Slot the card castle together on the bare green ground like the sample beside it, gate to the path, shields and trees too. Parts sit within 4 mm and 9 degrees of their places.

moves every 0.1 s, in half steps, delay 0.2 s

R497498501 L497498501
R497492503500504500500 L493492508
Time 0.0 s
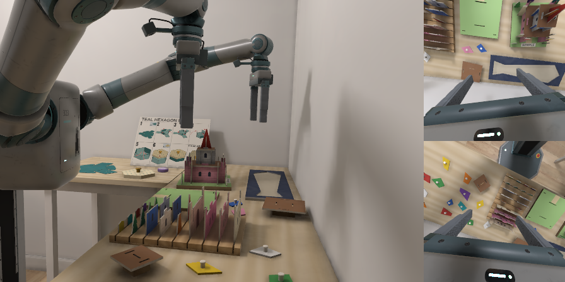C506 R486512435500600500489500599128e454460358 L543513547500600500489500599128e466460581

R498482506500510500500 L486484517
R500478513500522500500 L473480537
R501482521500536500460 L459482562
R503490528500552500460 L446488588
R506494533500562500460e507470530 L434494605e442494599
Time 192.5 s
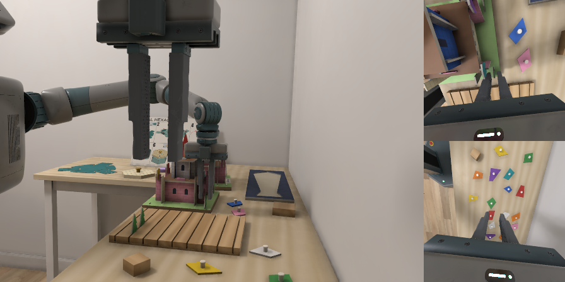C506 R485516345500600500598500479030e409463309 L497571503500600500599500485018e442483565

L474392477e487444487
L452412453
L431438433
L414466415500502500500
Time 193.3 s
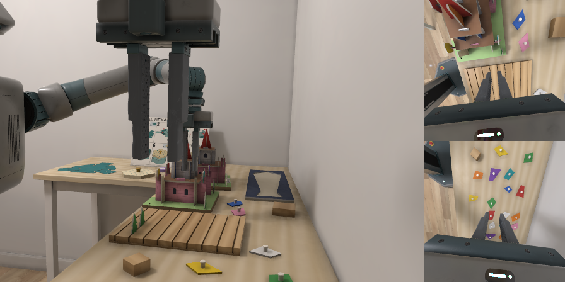C506 R485516345500600500598500479030e409463309 L483548488501600500599499485018e439468560

L402542400e530498428
L412568414e536514428
L428584432e538530435
L452576455e533536452
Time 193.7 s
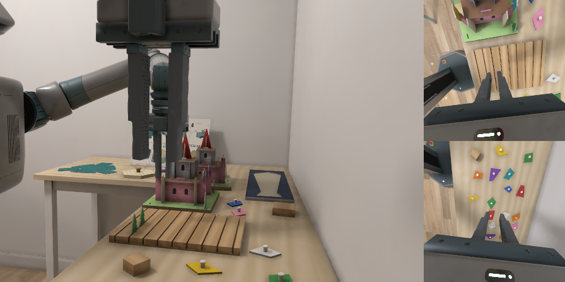C506 R485516345500600500598500479030e409463309 L464553468501600501599499484018e444464546

L473556474e523530470
L487532489
hold
hold
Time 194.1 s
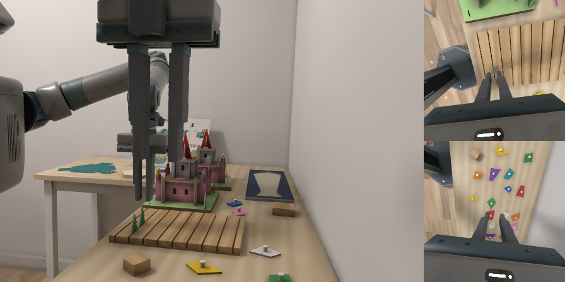C506 R485516345500600500598500479030e409463309 L457565460500600500599500484018e448469539

hold
hold
L499504502500502500500
L497514503
L497528503
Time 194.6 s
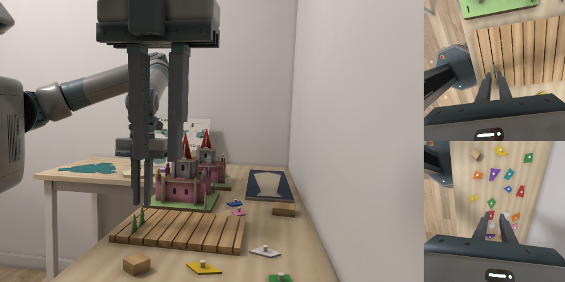C506 R485516345500600500598500479030e409463309 L456566460500600500599500484018e449469539

L497538503
L497536501
L497528501
L497514501
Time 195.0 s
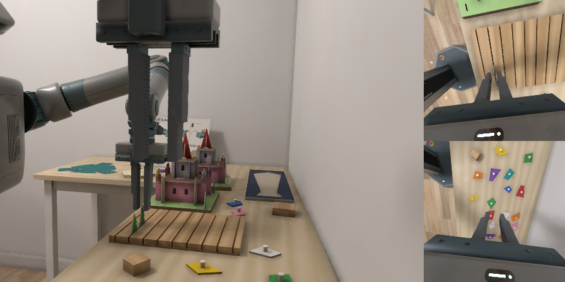C506 R485516345500600500598500479030e409463309 L456571460500600500599500483018e450473539

hold
L497500501
L497500501500500500482
hold
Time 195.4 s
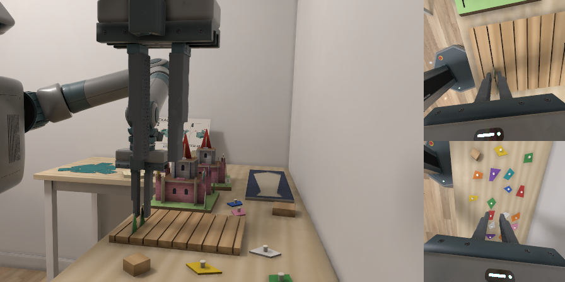C506 R485516345500600500598500479030e409463309 L456574460500600500599500483018e451474538

hold
hold
hold
hold
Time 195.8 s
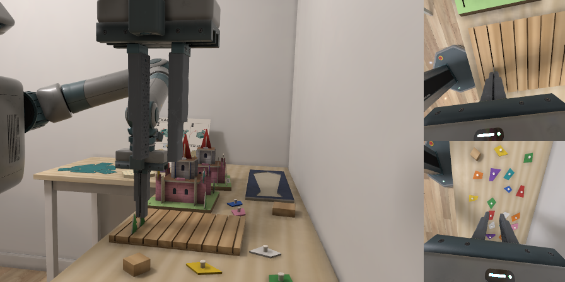C506 R485516345500600500598500479030e409463309 L456574460500600500599500483002e451474538

L497486501
L497470501
L499444504e485466508
L498426508
L497430522
L494446542
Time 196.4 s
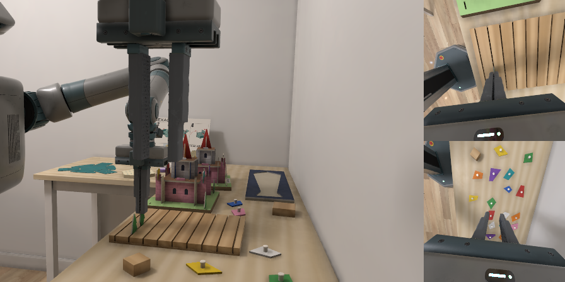C506 R485516345500600500598500479030e409463309 L456569460500600500599500483002e449469540

L492470575
L489486604e459498598
L488494627500498500500e449508618
L486498639e437512627
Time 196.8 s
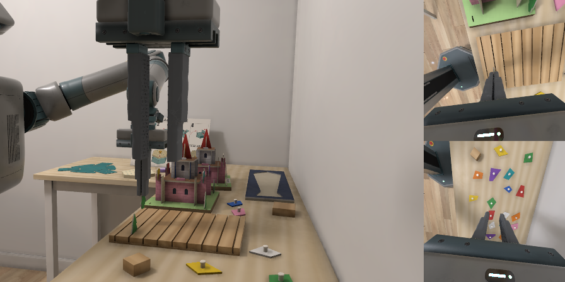C506 R485516345500600500598500479030e409463309 L455560468500600500599500483002e443466551

L485500642e428518628
L485506640500498500500e422522622
L486526626e432536604
L488544606
